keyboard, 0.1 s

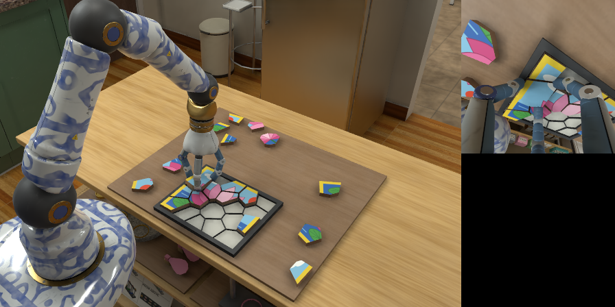R -93 789 887, -7 99 -15, 82 -2 -57, 54, tips 0 -33 147, 30 18 147, -31 18 147. Base. Camera 828, -1 62 78, 100 2 0

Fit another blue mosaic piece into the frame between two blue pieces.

> x15 thumb 0 -2 0 index 3 1 1 middle -3 2 1
